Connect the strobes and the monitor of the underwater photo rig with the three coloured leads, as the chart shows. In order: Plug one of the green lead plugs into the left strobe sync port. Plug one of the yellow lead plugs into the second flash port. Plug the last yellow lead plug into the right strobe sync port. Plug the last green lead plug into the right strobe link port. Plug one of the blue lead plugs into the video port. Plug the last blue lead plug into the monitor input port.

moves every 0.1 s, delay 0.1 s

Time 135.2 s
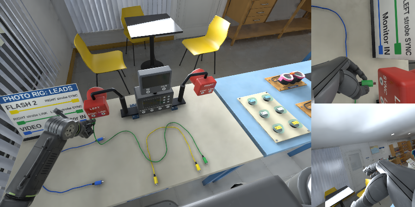C551 R591498317448537577567462563081t513490603i518589604m503590605r489590602l476588586e622538214 L427643335539547580542414530003t509471603i514449605m505462553r491464547l482465542e408614234 E485550

L498499508
L498499506
L498499505501500500500
L498499503504502501500t500492498i501509497
L498499502507504502500t501491497i502511496
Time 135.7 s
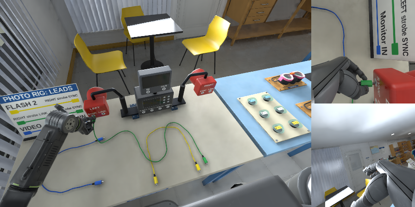C551 R591498317448537577567462563081t513490603i518589604m503590605r489590602l476588586e622539214 L426643338539548579542415531003t507471603i514449605m505462553r491464547l482465542e408614238 E485550

L499500501509505503500t502489497i502514495e494499489
L499500501509505503500t508486495i502515494
Lt509484495i501516493
Lt509482494i501518492
hold
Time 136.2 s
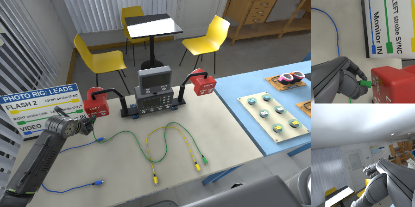C551 R591498317448537577567462563081t513490603i518589604m503590605r489590602l476588586e622539214 L426643338542541581546414520001t506470603i514451605m505462553r491464547l482465542e407613234 E485550

hold
Lt508491497i491506497
Lt508499501i490501500
Li492503499
Li498509497
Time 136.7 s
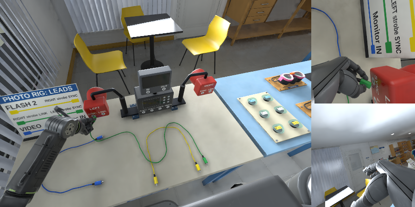C551 R591498317448537577567462564081t513490603i518589604m503590605r489590602l476588586e622539214 L426643338542541581546413519000t505468603i514449606m505462553r491464547l482465542e407613234 E485550

Lt509491498i501512496
Lt506489497i501513496
L500499499t505488496i501514495
L501499494497498499500t502492497
L502499490494496498500t503490496i502510496
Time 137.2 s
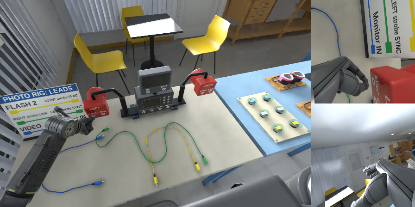C551 R591498317448537577567462564081t513490603i518589604m503590605r489590602l476588586e622539214 L426643338542541581546414520000t511464603i514457604m505462553r491464547l482465542e407613234 E485550

L502499489493496498500t502501502i500499502m500502510r500502508l501502508
hold
Lt501499502i499502501
Lt501495499i500506498m500499502l500500501
Lt502486495i503515494m500500498r500500499l500500498
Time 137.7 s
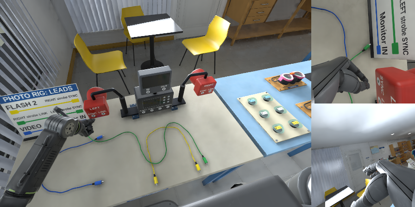C551 R591498317448537577567462564081t513490603i518589604m503590605r489590602l476588586e622539214 L427643335540545580544414527000t512466605i514457606m505464562r492466555l482467550e407614234 E485550

Lt502488496i502511496m500500497r500500498
Lt501497499i500499500r500500498l500500498
Lt502497499i500497501
Lt501497499m500500501r500500501l500500501
Li500499500m500500502
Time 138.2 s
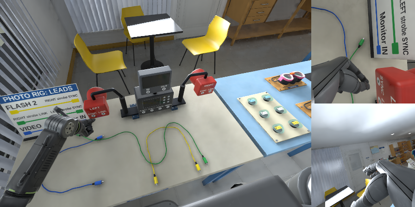C551 R591498317448537577567462564081t513490603i518589604m503590605r489590602l476588586e622539214 L427643335540545580544414527000t511467605i514458605m505464560r492466553l482467548e407614234 E485550

Lt501494498i501503499m500500501
Lr500500499
Lt501496499i500501500m500500499r500500499
Li499500500m500499500r500500501
Lt501495498i500502499r500500501
Lt501494498i501504498m500500499r500500499l500500499
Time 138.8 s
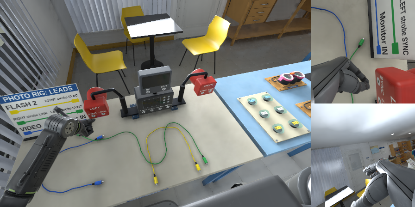C551 R591498317448537577567462564081t513490603i518589604m503590605r489590602l476588586e622539214 L427643335540545580544414527000t511466605i515457605m505464560r492466553l482467549e407614234 E485550

Lt501494498
Lt501496499i500503499
Lt501504500i499495501m500500501r500500501l501500500
Lt501513500i499487501m500500502r500500502l501500501
Lt501516500i499483500m500500503
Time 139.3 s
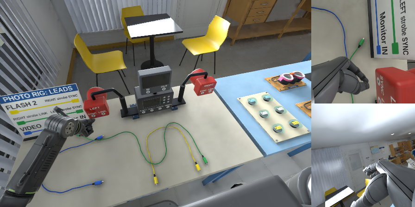C551 R591498317448537577567462564081t513490603i518589604m503590605r489590602l476588586e622539214 L427643335540545580544414527000t512469604i514452606m505463561r492466554l482467548e407614234 E485550

Li499488500r500500502l500500502
hold
Lt500502500
hold
L498498495
L495494488t500499500i499501499
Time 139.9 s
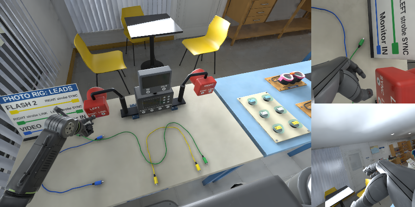C551 R591498317448537577567462564081t513490603i518589604m503590605r489590602l476588586e622539214 L427643335540545580544414527017t512481604i513440606m506463563r492466556l482467550e407614234 E485550

L490490476501502502500
L485486461503505505500
L483486450505509510500
L484489446507514516500
L487493448509517521500e470472444
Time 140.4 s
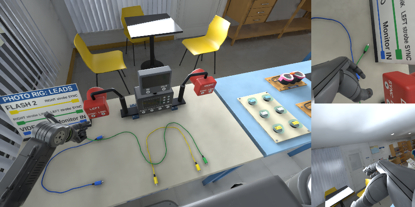C551 R591498317448537577567462564081t513490603i518589604m503590605r489590602l476588586e622539214 L422639322541546579551417521015t512480604i512441605m506463563r492466556l482467550e399610218 E485550

L491497452509519525500
L493499456509520527500
L495501459509520528500
L496502460508520529500
L496503460508519529500e497477459
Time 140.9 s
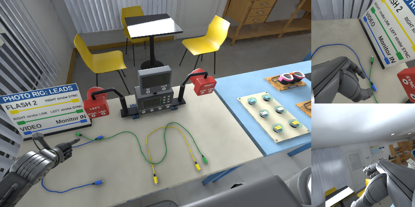C551 R591498317448537577567462564081t513490603i518589604m503590605r489590602l476588586e622539214 L418638305544551574578437497015t512480604i512441605m506463563r492466556l482467550e391599202 E485550

L496502459507518529500e500477459
L495501458506516528500e501475460
L495500460505513524500e505477462
L495500466503509517500e507482466
L495500475502505510500e507487474
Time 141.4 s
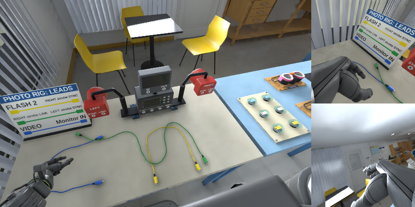C551 R591498317448537577567462563081t513490603i518589604m503590605r489590602l476588586e622539214 L416639287539562569592477469015t512480604i512441605m506463563r492466556l482467550e390587183 E485550

Le505493485
L498500494
hold
hold
hold
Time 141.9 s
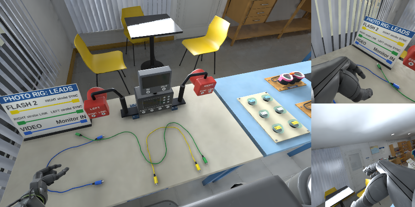C551 R591498317448537577567462563081t513490603i518589604m503590605r489590602l476588586e622539214 L415639282537563568592483466015t512480604i512441605m506463563r492466556l482467550e391585179 E485550

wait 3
L499501501
hold
hold
L500500500
hold
hold
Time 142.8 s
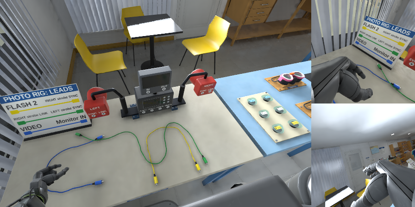C551 R591498317448537577567462563081t513490603i518589604m503590605r489590602l476588586e622539214 L415640282537563568592483466015t512480604i512441605m506463563r492466556l482467550e391585179 E485550

hold
Ri499500500m500490501r500495501l500499500
Ri497500500m500463490r500472498l501485506
Ri496500500m501451469r501448478l504459500
Ri496500500m502464462r502454460l506448478
Rm501484471r501476459l504464462
Rm501496488r501495475l501487467
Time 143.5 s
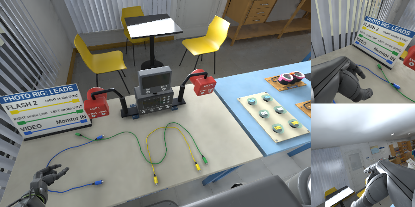C551 R591498317448537577567462563062t513490603i513589604m505539572r491535572l482537576e622539214 L415640282537563568592483466015t512480604i512441605m506463563r492466556l482467550e391585179 E485550

Rm500498494r500499494l500500485
Rr500500498l501500495
Rm500500497r500500498l500501498 B499502503
Rr500500498l500500498 B497508513
Rr500500498 B493517528
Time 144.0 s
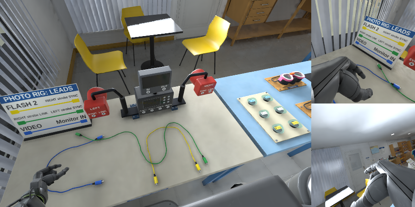C551 R591498317448537577567462564061t513489603i513589604m505536563r491534557l482533551e621539214 L415639282537563568592483466015t512480604i512441605m506463563r492466556l482467550e390585177 E485550

B489527543
B485535555
B482541565
B480544571
L501499498500500500500 B479545574
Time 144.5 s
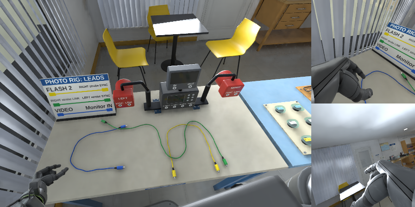C551 R591498316448537577567462564061t513489603i513589604m505537562r491534555l482533550e620539215 L415640281537563568592483466015t512480604i512441605m506463563r492466556l482467550e390585174 E485550

B479544572
B481541567
B484536558
B488529546
B492520531
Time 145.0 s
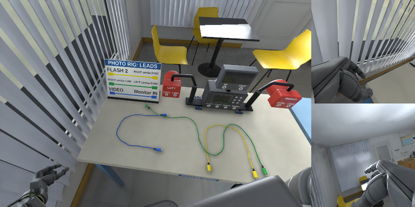C551 R591498317448537577567462563061t513489603i513589604m505537562r491534555l482533550e622539216 L415640282537563568592482466015t512480604i512441605m506463563r492466556l482467550e391585177 E485550

B496510516
hold
hold
hold
hold
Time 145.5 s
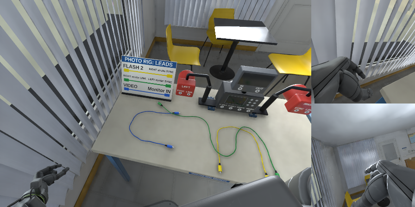C551 R592498317448537577567462563061t513489603i513589604m505537562r491534555l482533550e622539214 L415639282537563568592483466015t512480604i512441605m506463563r492466556l482467550e391586179 E485550

hold
hold
hold
hold
R498509504499500500500t500501500i500496501
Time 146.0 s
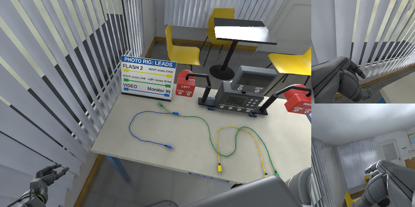C551 R591498317448537577567462563061t513489603i513589604m505537562r491534555l482533550e623539215 L415640282537563568592483466015t512480604i512441605m506463563r492466556l482467550e391585179 E485550

R492519507498499500500t500506501i500489501
R484536512495498501500t500512501i500485501
R477549517492497501500t500515501i500487500
R473561521490496501500t500513500i500487500
R472566523488495501500t500512500i500487500
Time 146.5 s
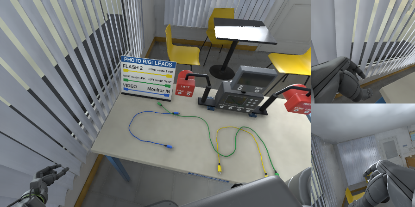C551 R586511321446541574566467567039t513503605i513572605m505537562r491534555l482533550e623539215 L415640282537563568592483466015t512480604i512441605m506463563r492466556l482467550e391585179 E485550

R471568524487495502500t500513500i500489500
R470568524487495502500t500511500i500495500
R470568524486496501500t500501500i500497500
R470568524486496501500t501511498i502486497m500500499r500500498l501500498
R470568525486496500500t500502500i500499500m500500501r501500500l501500500
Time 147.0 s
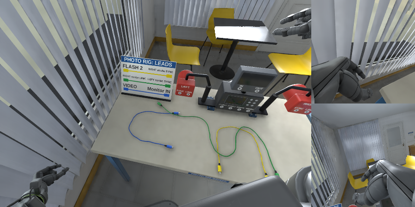C551 R575536330441550563563479575019t513517605i513560605m505536562r491534555l482533550e625539223 L415640282537563568592483466015t512480604i512441605m506463563r492466556l482467550e391585179 E485550

R470569525487496500500t500509499i500493499m500500499r501500500l500500499
R469569524488497500500t499498500i499506501m500500501r500500501l500500501
R468569523489498500500
R468569523489499500500
R468570524490499499500t500498501
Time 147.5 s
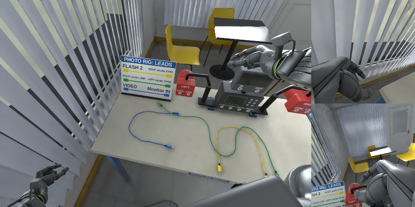C551 R562565340437560550558494581013t513521604i513557605m505536562r492534555l482533550e628542245 L415640282537563568592483466015t512480604i512441605m506463563r492466556l482467550e391585179 E485550

R467570524491500499500
R467570524492501499500
R467570524494502499500
R467571524495503498500
R467571524496503498500
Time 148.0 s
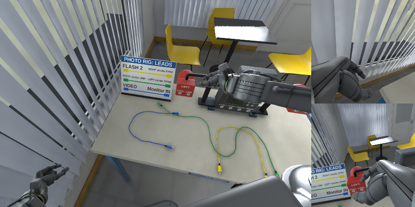C551 R548598351438567541558505581016t513519605i513559605m505536563r492534555l482533550e622559275 L415640281537563568592483466015t512480604i512441605m506463563r492466556l482467550e391585179 E485550

R467571524497504498500e465544546
R468571524499505498500e461544541
R468571524500506497500
R468571524501507497500
R469570523502508497500
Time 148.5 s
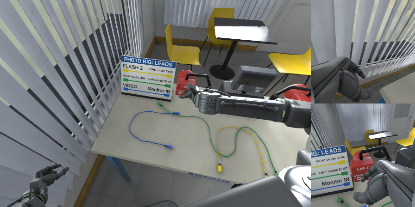C551 R535625361441570542562506578016t513519605i513559605m505536563r492534555l482533550e609574289 L415640281537563568592483466015t512480604i512441605m506463563r492466556l482467550e391585179 E485550

R471568522503508497500
R474563520504508498500
R480551516503506498500e456543500
R487537511502504499500e468534495
R495521506e482522494
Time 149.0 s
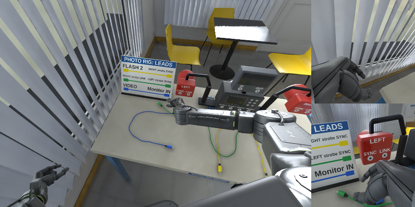C551 R524653370448570549570501572016t513519605i513559605m505536563r492534555l482533550e589594296 L415640281537563568592482466015t512480604i512441605m506463563r492466556l482467550e392585178 E485550

hold
hold
hold
hold
hold
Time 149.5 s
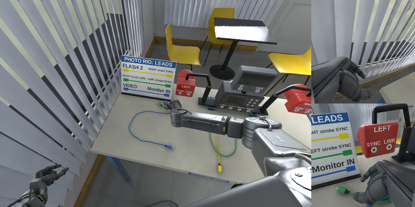C551 R522658372449570551571500571016t513519605i513559605m505536563r492534555l482533550e585599294 L415639281537563568592483466015t512480604i512441605m506463563r492466556l482467550e391585179 E485550

hold
hold
R502498499
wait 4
R493502507
R485506515501501500500
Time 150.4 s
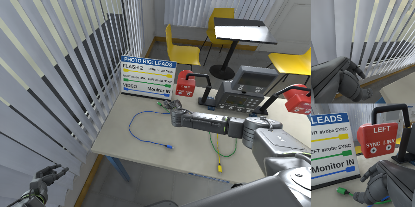C551 R522658372449570551571500570016t513519605i513559605m505536563r492534555l482533550e585599294 L415639281537563568592483466015t512480604i512441605m506463563r492466556l482467550e391585179 E485550

R476515523
R473522526501502500500
R477524521
R484522514e462513499
R492517506
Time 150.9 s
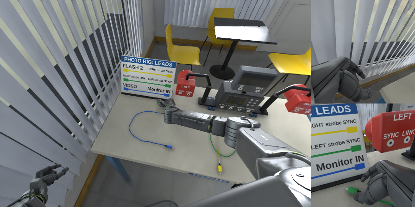C551 R514665381450569552572500569016t513519605i513559605m505536563r492534555l482533550e568604297 L415640281537563568592482466015t512480604i512441605m506463563r492466556l482467550e392585178 E485550

R497512502
R500507500
hold
hold
hold
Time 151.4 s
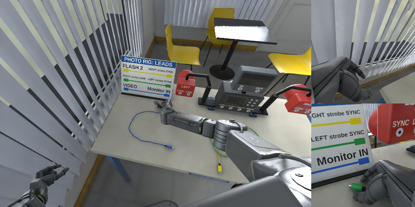C551 R512669383450569552572500569016t514519605i513559605m505536563r492534555l482533550e564606297 L415640281537563568592483466015t512480604i512441605m506463563r492466556l482467550e392585179 E485550

hold
R500497500500496500500t498504499i499499500
R499495499500493500500t499507499i500496500
R499496499t499506500
R500500498i500496500
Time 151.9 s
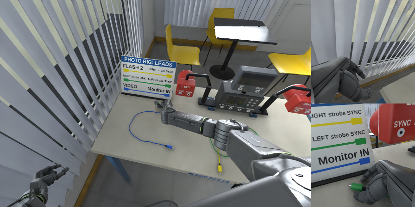C551 R512669382449569551570500571012t513522604i513558605m505536563r492534555l482533550e565606297 L415640281537563568592482466015t512480604i512441605m506463563r492466556l482467550e392585179 E485550

Rt500503500i500496500
Rt500504500i500496500
R500500499t500505500i500496500
Rt500501500
Rt500508498i501492498m500500499r500500499l500500499
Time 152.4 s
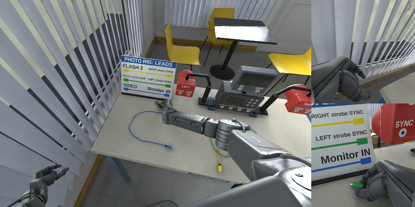C551 R511669382447569549568500573004t513528605i513553605m505536563r492534555l482533550e566605296 L415640281537563568592482466015t512480604i512441605m506463563r492466556l482467550e392585179 E485550

R501500499t501516494i503484494m500500497r500500498l500500498
Rt502522491i504479491r500500497l501500498
Rm500500497l501500498
Rm500500497r500500498l501500498
Rr500500498l500500498
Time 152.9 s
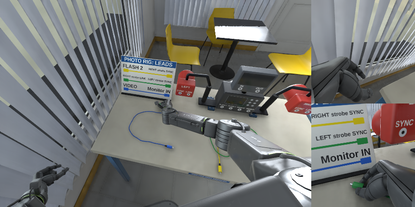C551 R511669382447569549568500573002t513529604i513551605m505537559r492534553l483533548e566606296 L415640281537563568592482466015t512480604i512441605m506463563r492466556l482467550e392585178 E485550

Rm500500497r500500498l500500498
hold
Rm500500497r500500498l500500498
hold
R502495497
R503488493500502501500m500501498r500501498l500501499
